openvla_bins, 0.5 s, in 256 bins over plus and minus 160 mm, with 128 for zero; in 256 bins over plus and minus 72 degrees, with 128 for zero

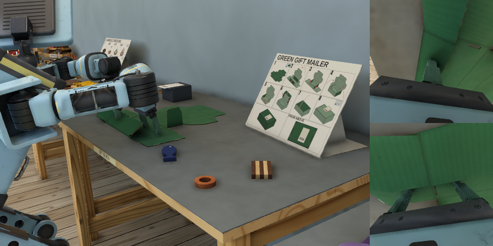R -126 18 1616, 31 86 41, -51 -21 83, 100. L -277 -31 1738, 14 98 16, 85 -20 49, 0. Base. Camera 473, -6 -96 -28

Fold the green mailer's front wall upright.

128 128 128 128 128 128 232 128 128 128 128 128 128 1 128 128 128
